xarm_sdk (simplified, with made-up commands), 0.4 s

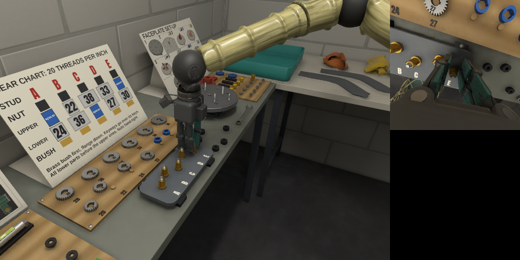R 770 -117 49, 0 0 -100, 18 -98 0, 26. Camera 356 402 509, 51 -67 -53, -79 -61 1
arm.set_servo_cartesian([769.6, -116.9, 48.5, 179.9, 0.0, 10.1])
arm.set_gripper_position(199)

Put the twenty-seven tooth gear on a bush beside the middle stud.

arm.set_servo_cartesian([770.7, -116.7, 59.1, 179.9, 0.0, 10.7])
arm.set_gripper_position(198)
